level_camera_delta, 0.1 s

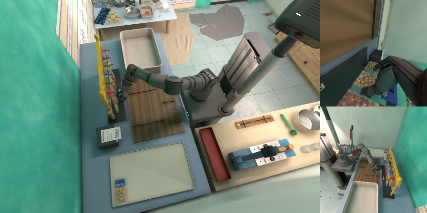R -248 918 499, -74 64 -21, 27 0 -96, 37, tips 13 5 105, 12 73 106, 5 36 62. Base. Camera 1001, 3 90 44, 100 -3 0

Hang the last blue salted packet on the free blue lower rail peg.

R510492501500500500501t500499500i500500500m500500500
